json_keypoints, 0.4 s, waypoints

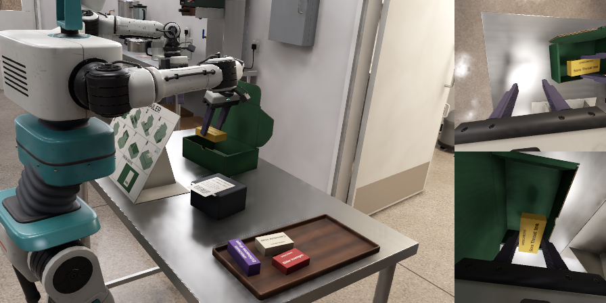R 589 52 116, 0 36 -93, -100 -1 0, 54. L 578 260 183, 0 -14 -99, 1 -99 14, 62. Base. Camera -368 -1053 573, 65 68 -34, 74 -67 7
{"right": {"points": [588.5, 8.1, 227.3, 625.6, 52.2, 115.7, 551.4, 51.6, 115.5]}, "left": {"points": [577.6, 276.8, 301.9, 577.9, 219.5, 188.8, 577.2, 301.0, 177.4]}, "base": [0.0, 0.0, 0.000]}

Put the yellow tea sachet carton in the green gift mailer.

{"right": {"points": [589.4, 8.5, 148.9, 625.2, 52.4, 37.1, 553.1, 51.8, 37.1]}, "left": {"points": [577.7, 276.4, 301.7, 578.0, 219.1, 188.6, 577.3, 300.6, 177.2]}, "base": [-0.1, -0.1, -0.001]}
